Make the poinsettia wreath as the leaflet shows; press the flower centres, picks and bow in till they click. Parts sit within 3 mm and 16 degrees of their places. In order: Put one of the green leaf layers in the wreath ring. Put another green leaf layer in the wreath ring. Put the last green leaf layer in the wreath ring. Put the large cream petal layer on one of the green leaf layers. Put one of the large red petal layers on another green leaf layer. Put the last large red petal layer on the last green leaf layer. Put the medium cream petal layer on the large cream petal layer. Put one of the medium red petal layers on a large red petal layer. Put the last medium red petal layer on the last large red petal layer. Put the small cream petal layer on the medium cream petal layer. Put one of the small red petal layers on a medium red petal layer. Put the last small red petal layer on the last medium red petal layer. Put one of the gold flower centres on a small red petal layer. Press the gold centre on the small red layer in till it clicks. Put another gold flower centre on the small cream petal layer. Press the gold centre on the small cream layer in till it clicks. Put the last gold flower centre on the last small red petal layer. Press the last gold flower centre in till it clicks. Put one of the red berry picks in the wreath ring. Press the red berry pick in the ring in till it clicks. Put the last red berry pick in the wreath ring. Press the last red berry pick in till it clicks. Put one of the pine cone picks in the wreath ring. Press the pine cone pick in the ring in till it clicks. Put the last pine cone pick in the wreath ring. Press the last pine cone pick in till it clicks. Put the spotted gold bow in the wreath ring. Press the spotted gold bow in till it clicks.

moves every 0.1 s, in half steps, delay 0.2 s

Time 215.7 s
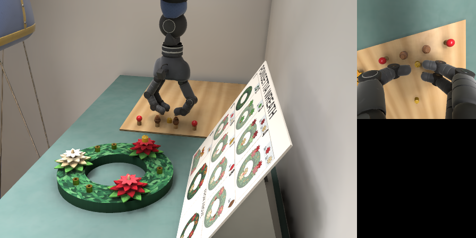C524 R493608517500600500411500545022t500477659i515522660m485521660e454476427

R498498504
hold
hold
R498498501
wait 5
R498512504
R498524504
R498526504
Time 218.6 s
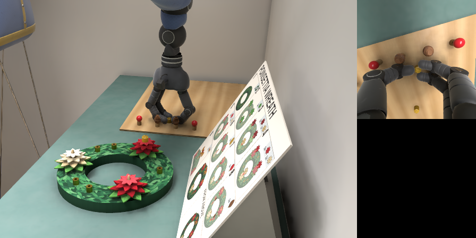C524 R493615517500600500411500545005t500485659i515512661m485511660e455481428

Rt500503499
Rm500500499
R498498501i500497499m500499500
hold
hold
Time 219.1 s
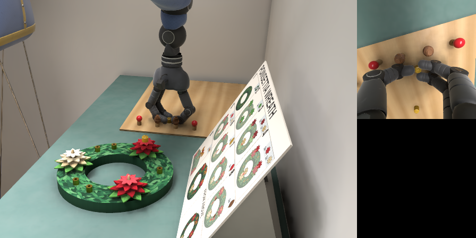C524 R493615517500600500411500545004t500485659i515512660m485511660e455481428

hold
hold
R498500501
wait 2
R498496501m500498499
R498490501
R498476501
R497462500
R490448492
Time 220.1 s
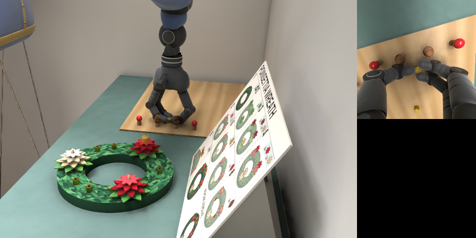C524 R493615517500600500411500545004t500485659i515512660m485510660e454481428

R482438481e479460473
R471438462
R459448446
R449460431500498503500
R442470421e433484422
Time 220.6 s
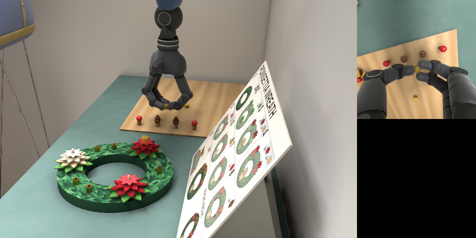C524 R489601511501600500411501545004t500485659i515512660m485510660e449472421

R440484418e429488423
R439490416
R437494417
R437498417
R437498414e408508428
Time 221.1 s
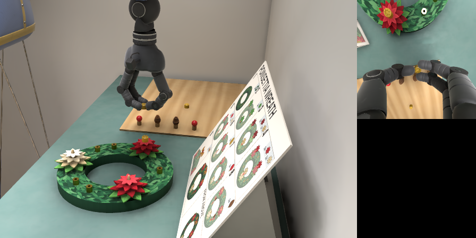C524 R473595490500600500410500544004t500485659i515512660m485510660e430468400

R437498414498498501500e401508428
R436498416e396514432
R438498419e395516437
R439498416e387518440
R441502419e386524446
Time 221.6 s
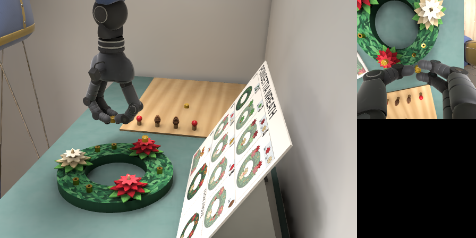C524 R456595466500600501410500543004t500485659i515512660m485510660e403471381

R449504431e398526456
R457506442e417522468
R467508460e438516478
R479510478
R490510490
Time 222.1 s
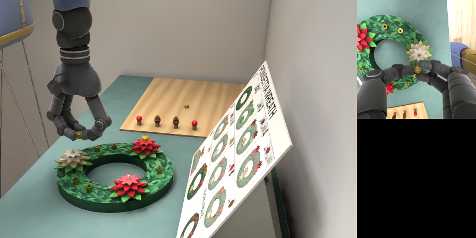C524 R441596445500600501410500543004t500485659i515512660m485510660e375476368

R496510498
R498506501
R500502503
hold
hold
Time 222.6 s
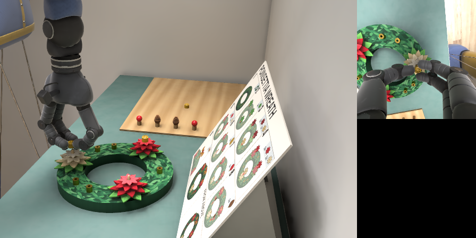C524 R439600442499600500410500543004t500485659i515512660m485510660e371478367

R497498502
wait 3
R500498503
R498500504
R498502504
R498504504
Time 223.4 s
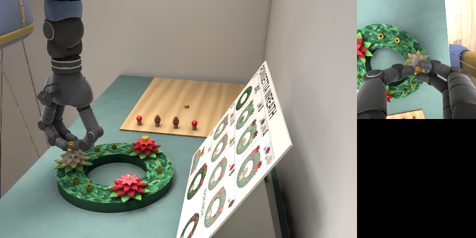C524 R439600442500600500410500543004t500485659i515512660m485510660e371478367

hold
R498502501
R498502501
R498504501
hold
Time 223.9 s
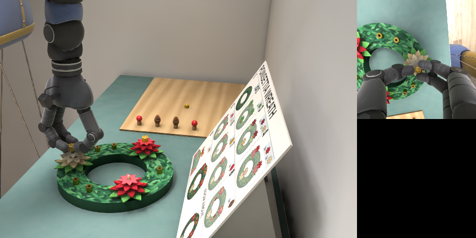C524 R439602442499600500410500543004t500485659i515512660m485510660e372479367

R498502504
R498500504i500498499
hold
hold
Rt500501499i500499499m500501500
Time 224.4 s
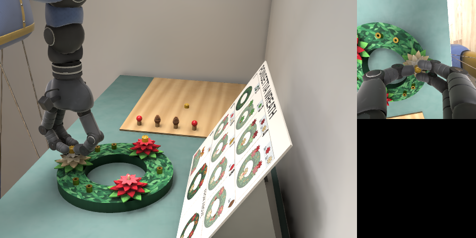C524 R439603442499600500410500543003t500484659i515511660m485510660e372479367

Rt500498500i500503500m500505500
Rt500495500i500508500m500509500
Rt500494500i500509500m500510500
hold
Ri500503500
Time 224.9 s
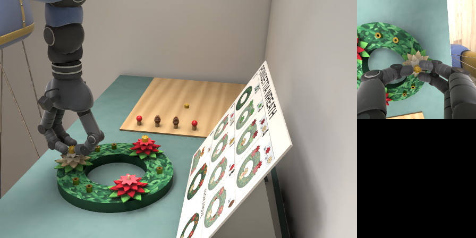C524 R439603442500600500410500543012t500481659i515516660m485515660e372479367

hold
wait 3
R498492501
R498484501
R493480505
R486480508
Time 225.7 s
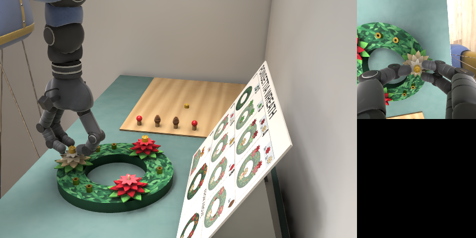C524 R439602442500600500410500543020t500478659i515520660m485521660e372479367

R479486512
R476494514
R482504510
R491514504
R497516502
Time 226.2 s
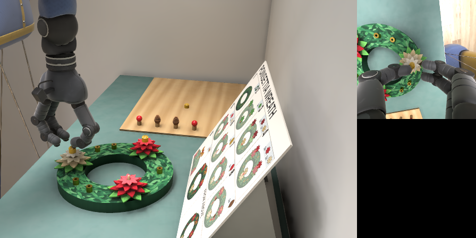C524 R435599444500600500410500544020t500478659i515520660m485521660e370479366

R497516502500498500500
R497514502
R495512503501500502500t500499504
Rt500499505
Rt500498506
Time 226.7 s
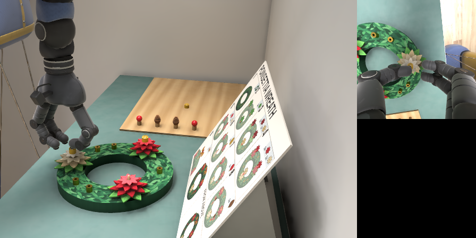C524 R435601444501600499410501543019t500479655i515520660m485521660e370480366

hold
R494504502t500496507i500501500m500501500
R494490502t500495507e490496497
R500482510t500495506e503486500
R509482520
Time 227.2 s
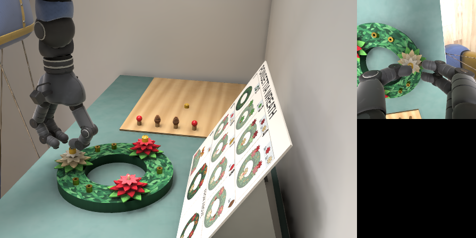C524 R435600444501600500410501543019t500479658i515521660m485521660e369480366

R522482538t500499499
R534486555t500502497
R545488571t500502496
R554492584e603478542
R556494590500502500500e611478554
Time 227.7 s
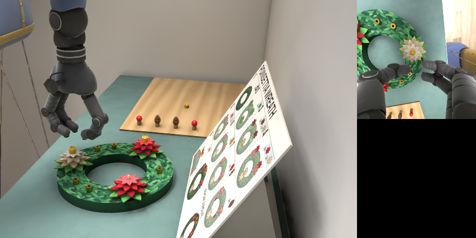C524 R440597453500600500410500543023t500476660i515521660m485522660e380475370

R559496591e605484556
R560496592e601490561
R557496592502500499500e593494562
R556496590e586496564
R559498591e584498571
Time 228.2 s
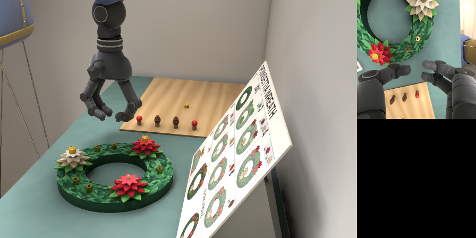C524 R457596477500600499410500544022t500477658i515521660m485522660e412470386

R558498589e577500571
R559496591502502499500e574502577
R559496591e569504574
R557498592e566508576
R559498591e562502581
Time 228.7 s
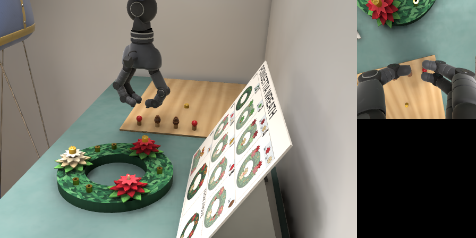C524 R474596501500600500411500545022t500477658i515521660m485522660e437468407

R558498589
R559498591
R559500591
R556506590
R557512587500502497500e544518587
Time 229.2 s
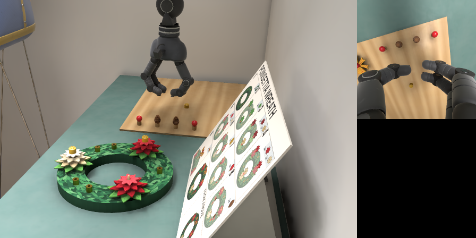C524 R491596526499600500411499545022t500477658i515521660m485522660e455468431

R550522578e538520581
R539530563
R525534543
R512532524
R502528510
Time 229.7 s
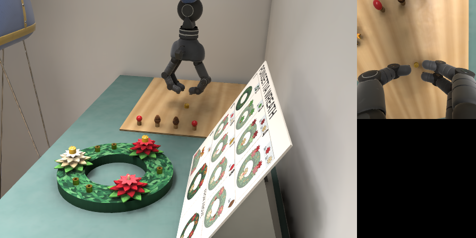C524 R505602546500600500411500546022t500477658i515521660m485522660e467473453

R500518503
R498510501
R498504501
R498502501
hold
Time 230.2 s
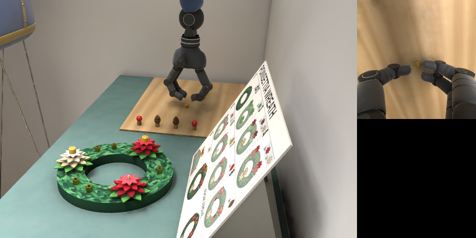C524 R506608548500600500411500546022t500477658i515521660m485522660e468478457

hold
hold
R497512502
R496526501498500501500
R497528502
R500520503
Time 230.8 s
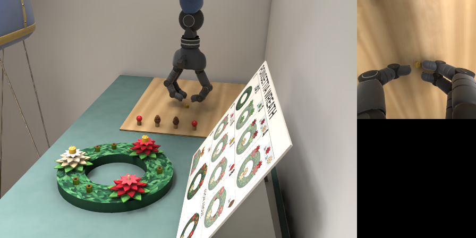C524 R506610548500600500411500546022t500477658i515521660m485522660e468480457

R497512502
R497506502
hold
hold
Rt500504500i500496500m500496500
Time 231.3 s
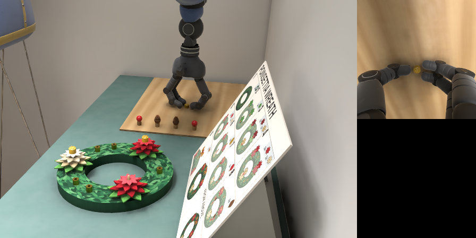C524 R506615548500600500411500546022t500477658i515521660m485522660e469483458

Ri500495500m500495500
Rt500504500i500495500
Rt500503500i500495500m500495500
Rt500503500i500495500m500495500
Rt500503500i500495500m500495500
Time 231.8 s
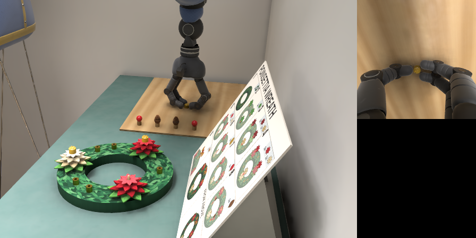C524 R506615548500600500411500546013t500481658i515516660m485517660e469483458

Rt500504500i500495500m500495500
Rt500504500i500495500m500495500
Rt500499500i500499500m500499500
Rt500501499i500499499m500499499
hold
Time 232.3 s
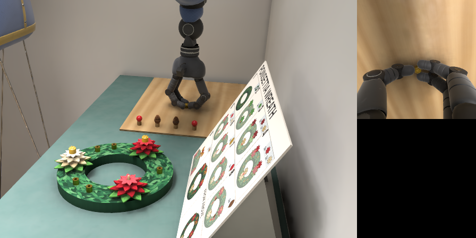C524 R506615548500600500411500546004t500485659i515510660m485511660e469483458

Rt500503499i500498499m500498499
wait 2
R498492501
R498486501
R498474501e499482498
R496460498
R495444486
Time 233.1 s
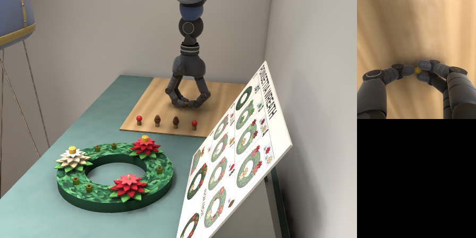C524 R506614548500600500411500546003t500485658i515510660m485511660e469483457

R492436471
R486438446
R481448425e467464428
R477462408e459470417
R474474401e453480413
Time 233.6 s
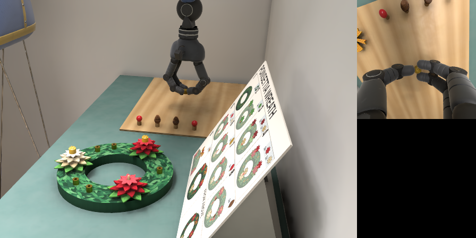C524 R504599539500600500411500546003t500485658i515510660m485511660e465473449

R472486397e449490411
R474492396e446498409
R472498395e442502411
R472498395e440498418
R471498396498498501500e435500418
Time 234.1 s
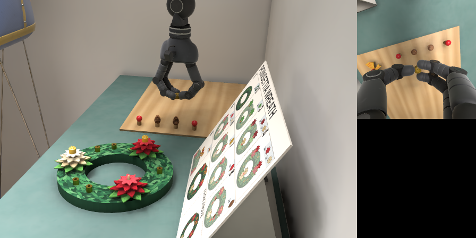C524 R497594510500600500411500546003t500485658i515510660m485511660e451467425

R474496396e433500422
R474498396e430502425
R474496396e428504429
R472496395e422504428
R471498396e425510435
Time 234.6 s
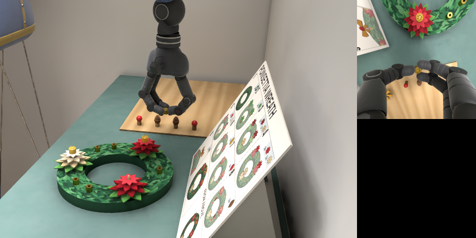C524 R489595481500600500411500545003t500485658i515510660m485511660e432467403

R471498396e423510439
R474498396e420506442
R474498396e422510448
R474496396e421514450
R472498395e423510456
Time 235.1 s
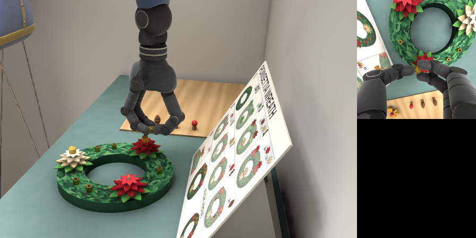C524 R482595451500600501411500545003t500485658i515510660m485511660e410468385

R474500396
R476502410499498498500
R478504420
R483506441
R488510462498500501500
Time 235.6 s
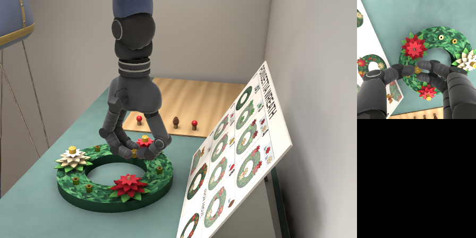C524 R475596424501600501410500544003t500485658i515510660m485511660e388471373

R496510483e500502500
R498510497
R500506503
R497502502
R497500502
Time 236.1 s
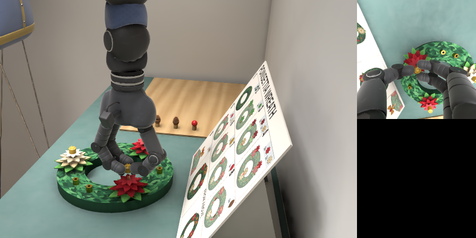C524 R473599416500600500410500544003t500485658i515510660m485511660e383473371

hold
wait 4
R500496503
hold
hold
hold
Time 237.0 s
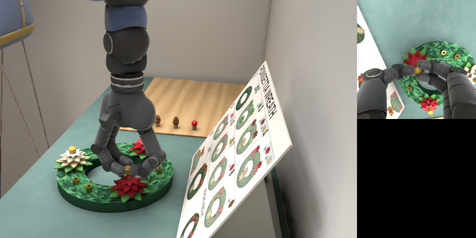C524 R473599416500600500410500544003t500485658i515510660m485511660e383473371

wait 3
R498498501
R498502501
R498504501
R498504504
R498502504
R497502502
R498502501
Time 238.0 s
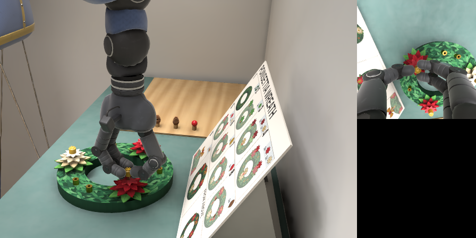C524 R473601416500600500410500544003t500485658i515510660m485511660e383474371

R498502501
hold
R498500504
R498500504
hold
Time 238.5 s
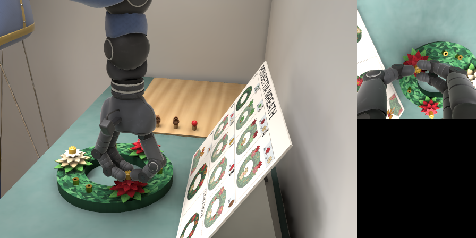C524 R473602416500600500410500544003t500485659i515510660m485511660e384474371

R497496502
hold
hold
hold
hold
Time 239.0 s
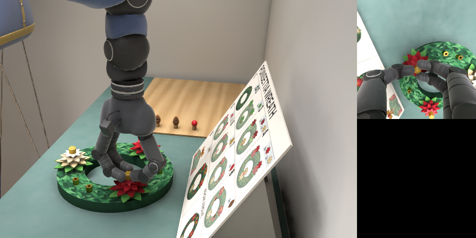C524 R473603416500600500410500544003t500484659i515510660m485511660e384475371

hold
R498496504t500501500i500499500m500499500
Rt500501500i500499500m500499500
Rt500498500i500502500m500502500
Rt500497500i500503500m500503500
Rt500496500i500505500m500505500
Rt500493500i500510500m500508500
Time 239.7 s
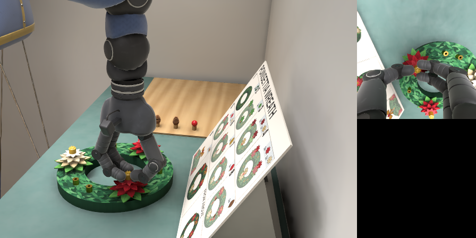C524 R473602416500600500410500544004t500483659i515510660m485511660e384475371

Rt500495500i500508500m500507500
Rt500499500
R498496501
hold
hold
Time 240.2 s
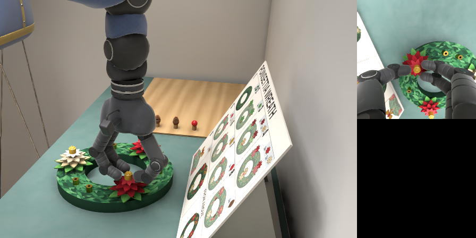C524 R473602416500600500410500544020t500477659i515520660m485520660e384475371

hold
R500490503
R500484503
R493480505
R486480508
R481486511
R478496513
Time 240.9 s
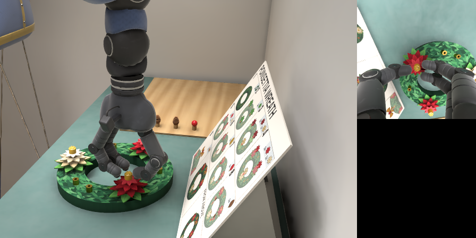C524 R473600416500600500410500544020t500478659i515521660m485520660e383474371

R482504513
R492512506
R498514501
R498516501t500499501
hold
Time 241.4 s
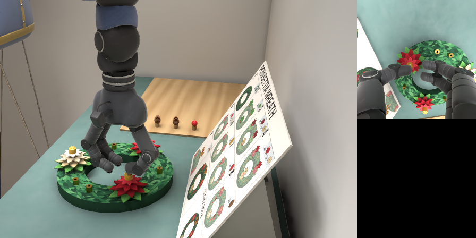C524 R469600418501600500410500544019t500479658i515521660m485520660e380475370

R497512502t500498503
Rt500498504
Rt500497505
R494510502
R494502502t500496506m500501500
R494490502t500496506
